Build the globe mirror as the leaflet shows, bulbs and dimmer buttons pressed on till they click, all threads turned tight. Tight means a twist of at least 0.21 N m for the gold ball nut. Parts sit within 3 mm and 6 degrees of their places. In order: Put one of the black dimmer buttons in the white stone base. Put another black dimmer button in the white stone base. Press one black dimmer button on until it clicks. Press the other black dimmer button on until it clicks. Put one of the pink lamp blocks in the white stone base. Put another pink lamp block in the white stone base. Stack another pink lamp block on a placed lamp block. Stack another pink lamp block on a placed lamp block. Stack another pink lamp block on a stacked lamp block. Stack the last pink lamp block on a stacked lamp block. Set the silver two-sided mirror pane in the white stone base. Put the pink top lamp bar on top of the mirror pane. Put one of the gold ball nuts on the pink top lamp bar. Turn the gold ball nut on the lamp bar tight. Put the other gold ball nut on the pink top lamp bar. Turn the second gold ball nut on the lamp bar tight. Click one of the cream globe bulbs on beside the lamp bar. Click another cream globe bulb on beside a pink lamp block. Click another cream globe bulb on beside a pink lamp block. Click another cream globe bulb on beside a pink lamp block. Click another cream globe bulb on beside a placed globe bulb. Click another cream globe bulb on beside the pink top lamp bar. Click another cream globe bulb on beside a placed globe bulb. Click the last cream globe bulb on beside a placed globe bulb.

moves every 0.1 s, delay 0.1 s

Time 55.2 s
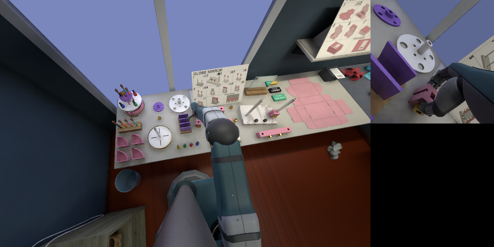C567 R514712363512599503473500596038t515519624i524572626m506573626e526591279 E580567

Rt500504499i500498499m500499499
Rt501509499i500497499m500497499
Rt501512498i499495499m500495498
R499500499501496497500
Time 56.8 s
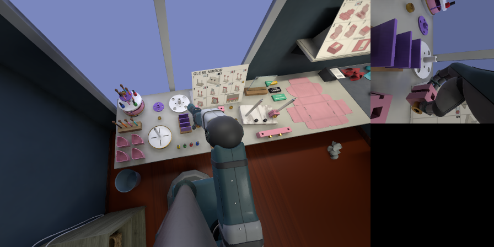C567 R516697362541581542429499570035t516521624i524571625m507571625e524578275 E580567

R535464499498508502500
R540465499499509502500
R541466499499509502500
R542467499498509502500
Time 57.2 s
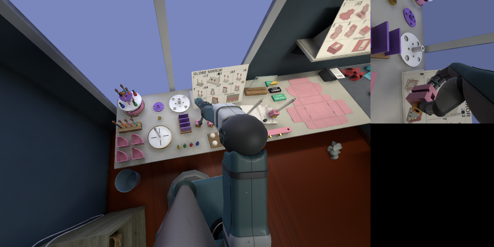C567 R529681361543583536437499577035t516521624i524571625m507571625e531565269 E580567

R543467499498510502500
R543467499499510502500
R544468498499510502500
R545470498498510502500
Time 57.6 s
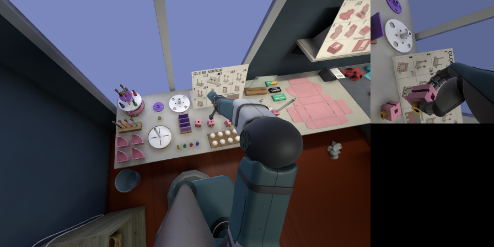C567 R547667361544585528448499586035t516521624i524571625m507571625e539556263 E580567

R546473499498510503500
R548475499499511503500
R549477498499511503500
R550479498499511503500
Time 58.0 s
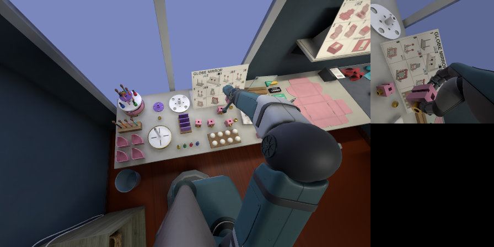C567 R567655360544588519462499593035t516521624i524571625m507571625e546551258 E580567

R552483498499511502500
R553486498499511503500
R552487498499511503500
R551487498500511503500
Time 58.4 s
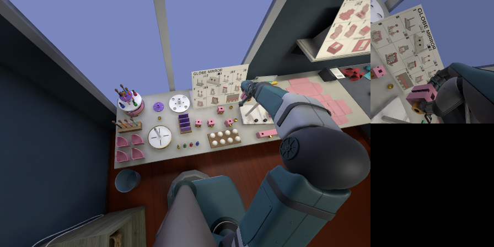C567 R589647360542590510479500598035t516521624i524571625m507571625e554552256 E580567

R551487498500510502500
R544489497500508502500
R531492498500506502500
R518495499500504501500
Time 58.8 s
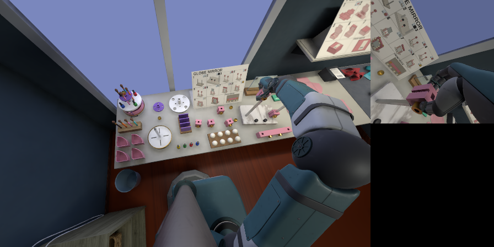C567 R611642359539592502495500600035t516521624i524571625m507571625e562556256 E580567

R508498499
R503499499
hold
hold
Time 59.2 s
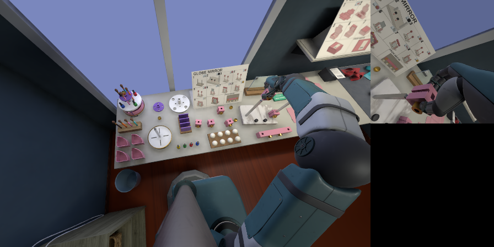C567 R614641359539592501497500600035t516521624i524571625m507571625e563556256 E580567

R499508501
R499516503499500501500
R500518503
R500516501
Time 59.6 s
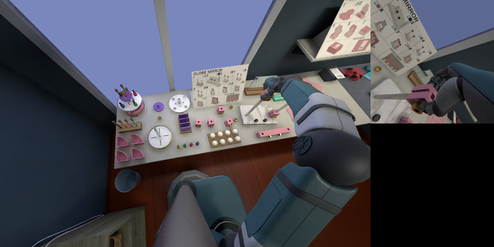C567 R614646359538593500497501600035t516521624i524571625m507571625e564559258 E580567

R500514499
R499513499
R500508500
hold
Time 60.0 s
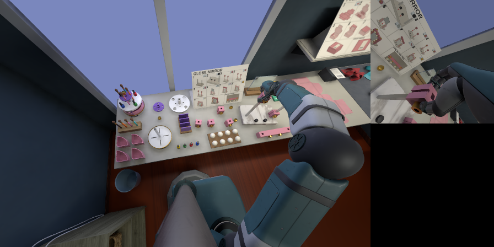C567 R614652360538593500497501600035t516521624i524571625m507571625e565561260 E580567

hold
hold
R501509499
R502520500
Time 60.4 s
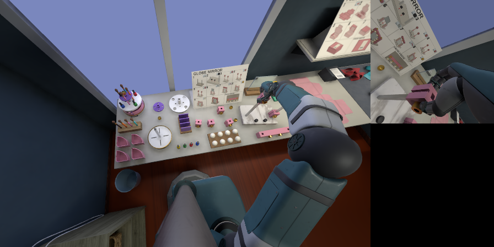C567 R614652360538593500497501600035t516521624i524571625m507571625e565561260 E580567

R502529500
R501533500
R501539499
R501543499
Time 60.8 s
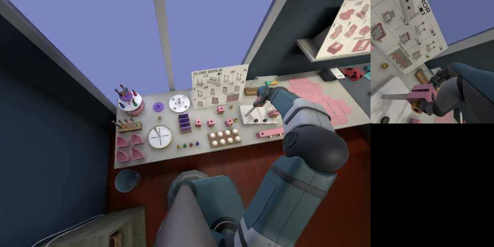C567 R615666360538593500497501600035t516521624i524571625m507571625e567569264 E580567

R501545500
R501545500
R501545500t499511498i500494499m499495499
R501544500
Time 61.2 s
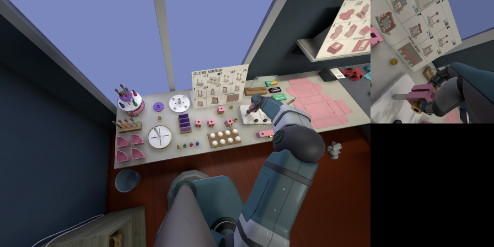C567 R615685360538593500498501600035t516520624i524571625m507571625e570582269 E580567

R500540500
R500534500
R500525500
R500516500
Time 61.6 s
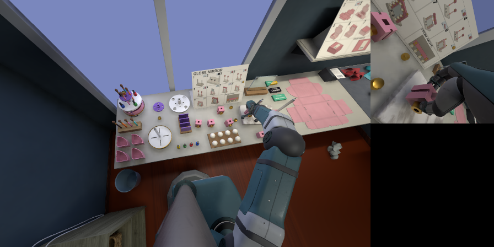C567 R615700360538593500497501600035t516521624i524571625m506571625e571591271 E580567

R500508500
hold
R500500500
hold
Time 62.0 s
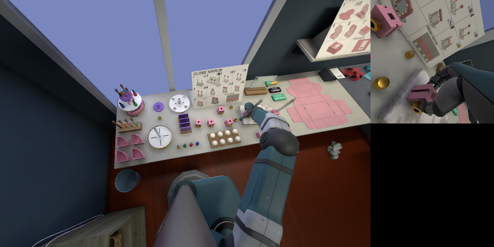C567 R614705360538593500497501600037t515519624i524571625m507571625e571595272 E580567

Rt500508498i500496499m500496499
Rt500503500i500499500m500499500
Rt500499500i500501500m500501500
Rt500497500i500503500m500503500
Rt500496500i500505500m500505500
Rt500490500i500511500m500510500
Rt500494500i500509500
hold
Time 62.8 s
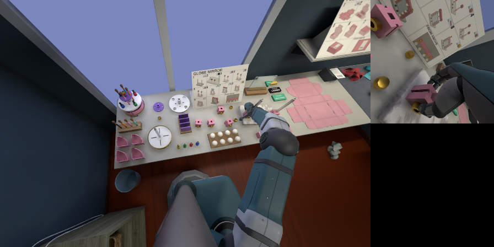C567 R614705360538593500497501600048t515514624i524577626m507577626e571595272 E580567

hold
hold
R499498500i499500500
R497488500
R492477499
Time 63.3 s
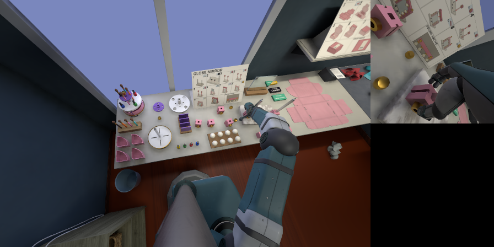C567 R614705360538593500497501600056t515511624i524583625m507582625e571595272 E580567

R478476495500499502500
R463481491500499503500
R452489489500498504500
R447496488500498505500
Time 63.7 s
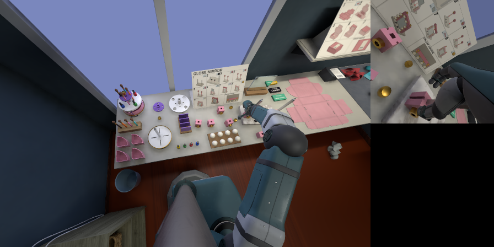C567 R605696358536593501496500600056t515511624i523583625m507582625e566583271 E580567

R445499487500498505500
R445499487500498505500
R445498487499498506500
R444498488499497506500
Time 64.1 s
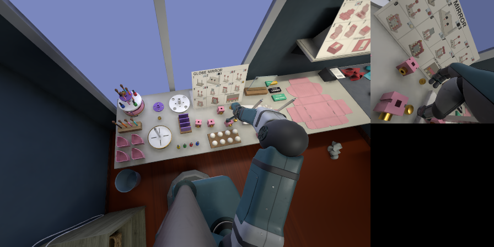C567 R578694351528596503492499600056t515511624i523583625m507582625e554572270 E580567

R444499488499497505500
R445500488499496505500
R446503488499496505500
R450508489499497505500
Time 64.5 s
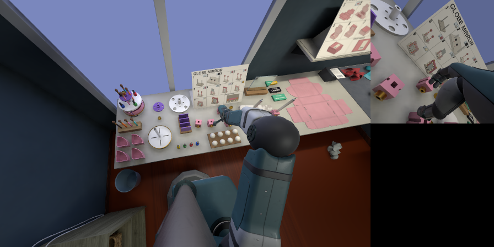C567 R554694345520598503487499599056t515511624i523583625m507582625e544567270 E580567

R468515494499498503500
R488520498
R497514500
hold
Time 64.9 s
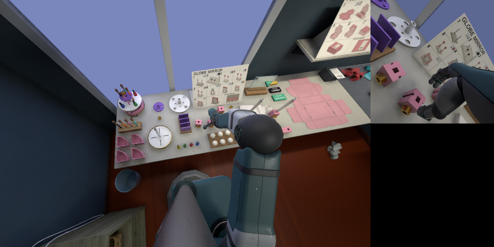C567 R544701343517599502485500599056t515511624i523583625m507582625e540571272 E580567

R499500499
hold
R500501500t500499500i500501500m500501500
R499508499
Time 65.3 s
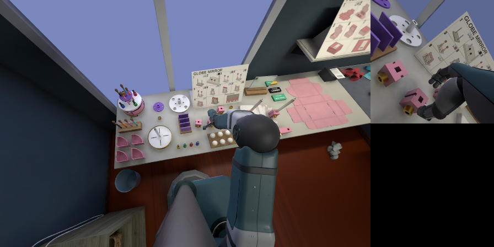C567 R543701343517599502485500599056t515511624i523583625m507582625e540571272 E580567

R499514497
R500517498
R500518499
R500516499
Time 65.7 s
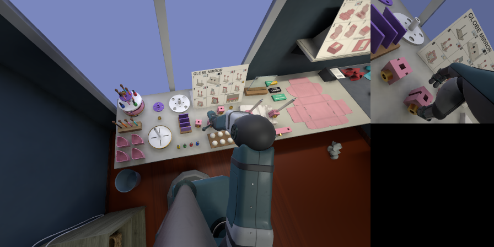C567 R543707342517599502485500599058t515510624i523583625m507583625e540575274 E580567

R501513499
R501507500
hold
hold
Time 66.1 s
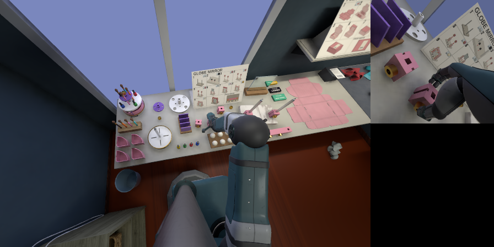C567 R543712342517599502485500599058t515510624i523583625m507583625e540580276 E580567

Rt500505500i500495500m500495500
hold
Rt500505500i500495500m500495500
Rt500504500i500495500m500495500
Rt500504500i500495500m500495500
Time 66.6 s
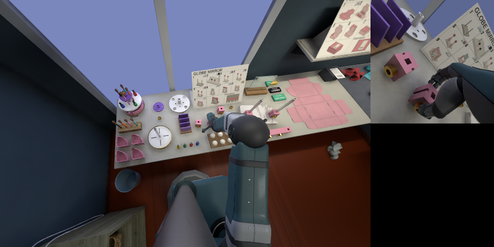C567 R543712342517599502485500599048t515515624i523578625m507578625e540580276 E580567

Rt500504500i500495500m500495500
Rt500504500i500495500m500495500
Rt500504500i500495500m500495500
Rt500499500i500495500m500498500
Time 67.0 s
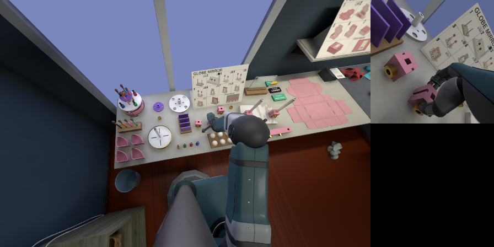C567 R543712342517599502485500599038t515519624i524572626m507572626e540580276 E580567

Rt500503499i500499499m500499499
Rt500508499i500498499m500497499
Rt501513498i500497499m500496498
R500500499501498499500t501511498
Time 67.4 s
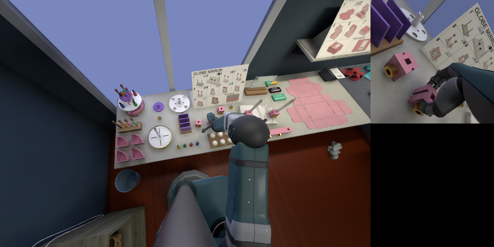C567 R543712342517599502485500599036t515520624i524571625m507571625e540580276 E580567

R499501498502491493500t501511498i499495499m500494498
R498501497503483487500i499494499
R497502496507477481500
R498503495510473477500
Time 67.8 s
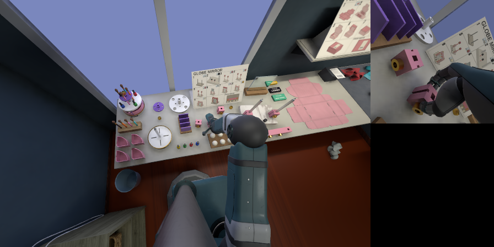C567 R543712342529595511467499594035t515521624i524571625m507571625e539580276 E580567

R499504494511477477500
R499502495510483482500
R499492497506491490500
R500480499503497496500
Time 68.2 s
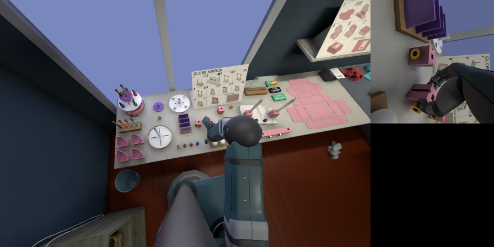C567 R543712340548580536440500580035t515521624i524571625m507571625e537582277 E580567

R502467500501500499500
R505460500
R512458503499503501500
R519459505499506502500
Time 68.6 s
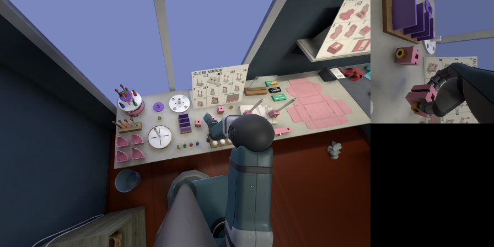C567 R545697341549579537440500580035t516520624i524571625m507571625e537572273 E580567

R528460508498508503500
R535462509498510504500
R538462510498510504500
R538462510498510503500
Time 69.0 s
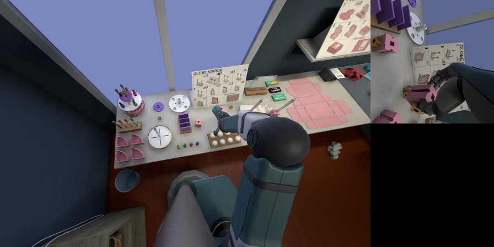C567 R559678345549583528452499588035t516520624i524571625m507571625e544557262 E580567

R538462509499510503500
R539463509499510504500
R539463509499510504500
R539462510499509503500
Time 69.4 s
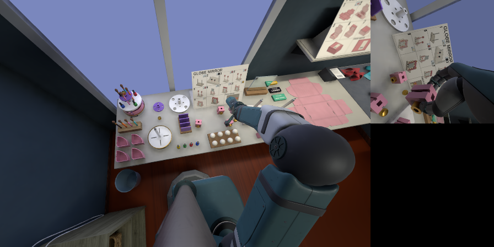C567 R573664348548586520464499593035t516520624i524571625m507571625e548551257 E580567

R540463510499509503500
R541465509499510504500
R543468510499510504500
R545472511499510504500
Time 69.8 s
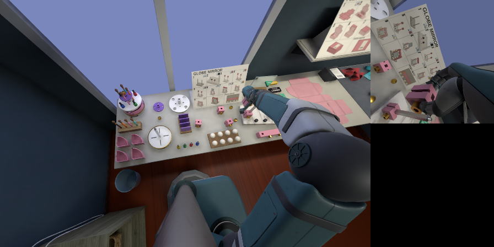C567 R593647354545589510480499598035t516520624i524571625m507571625e554548252 E580567

R546481511499511504500
R546490511499510504500
R537496509499508503500
R526498506500506502500
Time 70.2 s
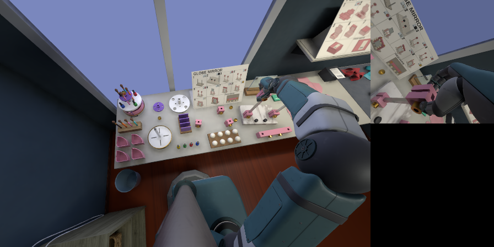C567 R609641358540592503493500600035t516520624i524571625m507571625e560553254 E580567

R513499502
hold
hold
hold
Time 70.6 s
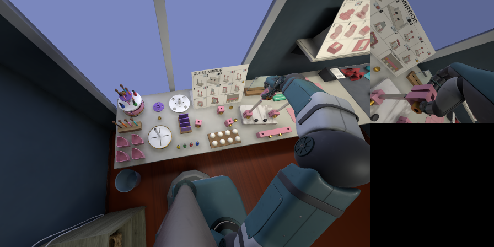C567 R614641359539592501497500600035t516520624i524571625m507571625e563556256 E580567

R501508501
R501516502499500500500
R501518502
R500516501
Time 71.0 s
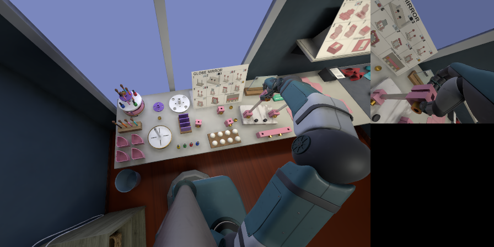C567 R614646359539592501497501600035t516520624i524571625m507571625e564558257 E580567

R499514499
R499512499
R500507500
hold
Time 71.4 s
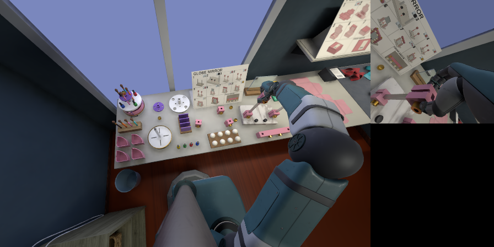C567 R614652360539592501496501600035t516520624i524571625m507571625e565561259 E580567

hold
hold
R500510500
R500523500
R500533500
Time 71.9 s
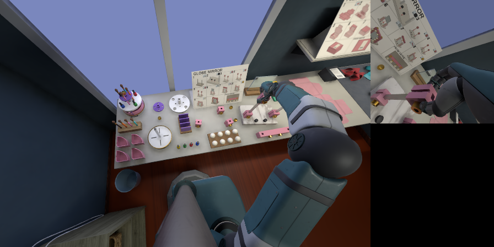C567 R614655360539592501496501600035t516520624i524571625m507571625e566563261 E580567

R500538500
R499544500
R500548500
R500546500
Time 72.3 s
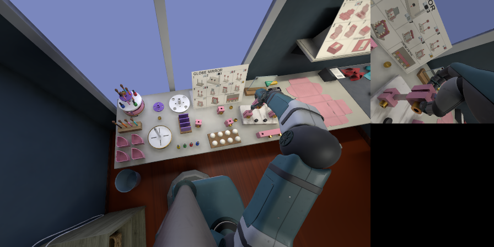C567 R614670360539592501496501600035t516520624i524571625m507571625e567570265 E580567

R499539500
R499529500500500500500
R499519501
R499509501
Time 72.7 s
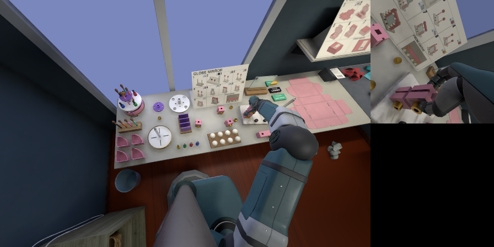C567 R614687360538592500496501600035t516520624i524571625m507571625e569581269 E580567

R499502500t500511498i500495499m499496499
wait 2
Rt500508499i500497500m500497500
Rt500503500i500499500m500499500
Rt500499500i500501500m500501500
Rt500497500i500503500m500503500
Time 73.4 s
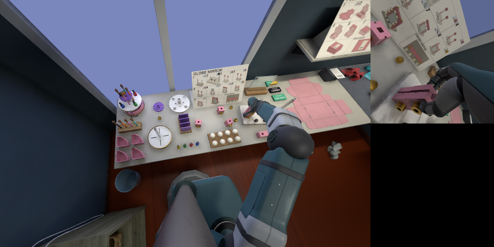C567 R614690360539592501496501600037t515519624i524571626m506571625e569583270 E580567

Rt500495500i500505500m500505500
Rt500491500i500510500m500510500
Rt500494500
Rt500497500
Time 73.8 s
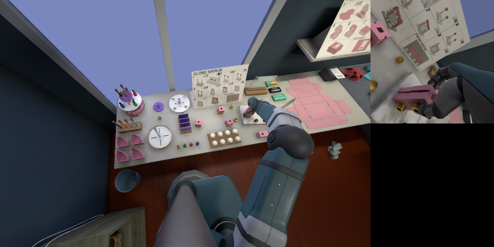C567 R614690360538592501496501600054t515511624i524580626m506580625e569583269 E580567

hold
Rt500501500
R500498500
R497489499
R492481497500498499500
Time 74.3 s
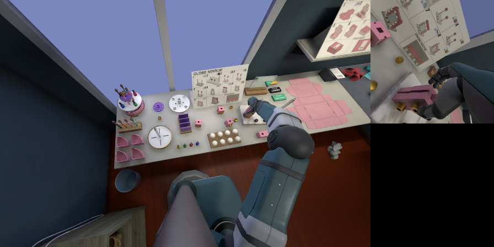C567 R613688360538592501496501600055t515511624i524582625m506582625e569582269 E580567

R479483492501495497500
R466493485501491495500
R457505481501489494500
R454514479501488493500
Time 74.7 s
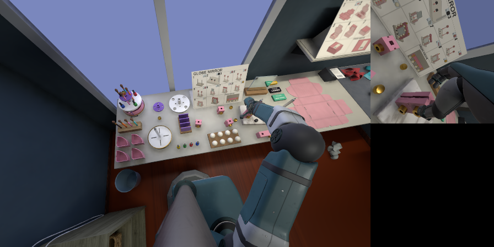C567 R600685354544589507484500599055t515512624i524582625m506582625e563571267 E580567

R453518478502487493500
R453520478502487493500
R456522480502488493500
R463525482501489494500
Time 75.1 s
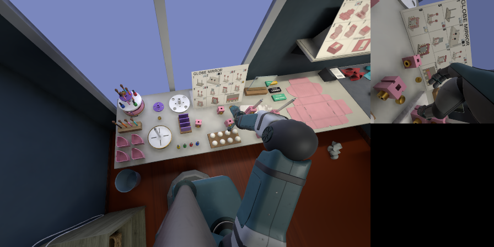C567 R583692346551584518468499595055t515512624i524582625m506582625e557569268 E580567

R479526490501494496500
R495523498500498499500
R501513501
hold
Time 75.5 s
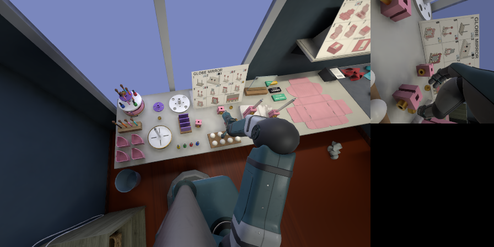C567 R576702343553582523460500592055t515512624i524582625m506582625e554575272 E580567

hold
hold
R501507500t500499500i500501500m500501500
R502515499501500499500
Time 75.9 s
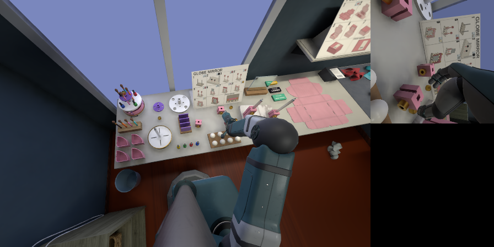C567 R576703343553582523460500592055t515511624i524582625m506582625e554577272 E580567

R503517499i500501500m500501500
R504517500t500499500
R503515501
R502513501
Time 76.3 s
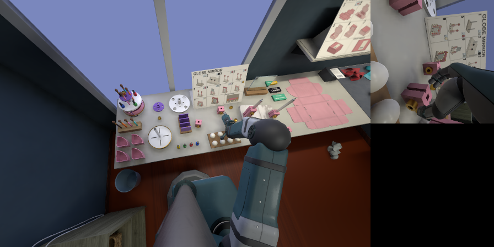C567 R578710343554581523461500592057t515511624i524583625m506583625e555582274 E580567

R501507500500500500500
hold
hold
R500500500
Rt500505500i500495500m500495500
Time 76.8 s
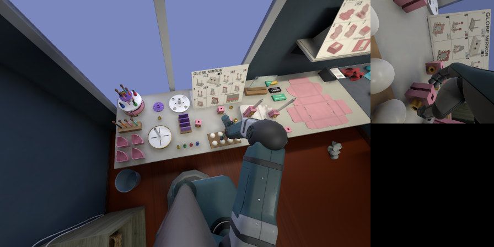C567 R578712343554581523461500592057t515510624i524583625m506583625e556585275 E580567

hold
R500500499t500505500i500495500m500495500
Rt500504500i500495500m500495500
Rt500504500i500495500m500495500
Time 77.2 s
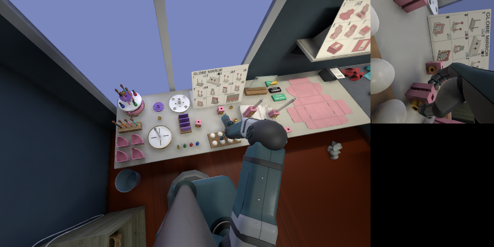C567 R578712343554581523461500592047t515515624i524577625m506578625e556585275 E580567

Rt500504500i500495500m500495500
Rt500504500i500495500m500495500
Rt500504500i500495500m500495500
Rt499500500i500499500m500499500
